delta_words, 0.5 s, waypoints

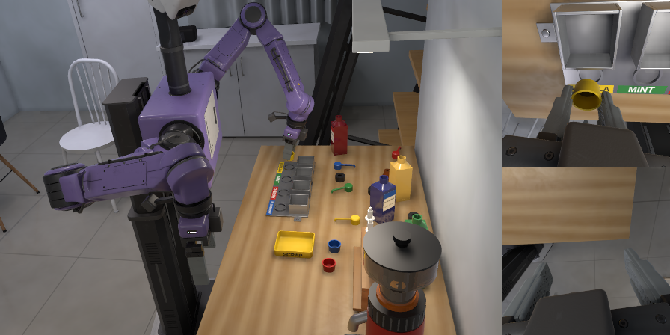R -151 611 693, 0 100 0, -5 0 -100, 94. L 57 840 1496, -23 97 10, -38 1 -92, 35. Base. Camera 905, -5 51 86, 100 10 0

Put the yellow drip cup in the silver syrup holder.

R right 1 L left 4 down 24 near 1 ccw 5 close 2 B500500500
